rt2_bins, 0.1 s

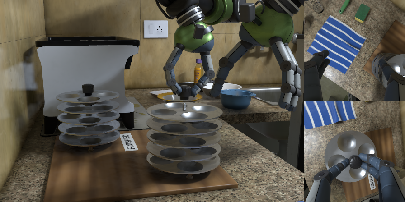R 482 187 1053, 23 19 -96, 96 -22 19, 20, tips 0 -18 144, 12 19 146, -12 19 146. L 453 391 1078, 31 15 -94, 42 -91 -1, 120, tips 0 69 145, 12 -68 147, -12 -68 147. Camera 769 871 1188, -28 -93 -22, -96 29 0

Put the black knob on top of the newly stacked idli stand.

0 128 128 126 127 128 128 244 128 128 128 128 128 128 128 128 128 128 128 128 128 128 128 12 128 128 128 128 128 128 128 128 128
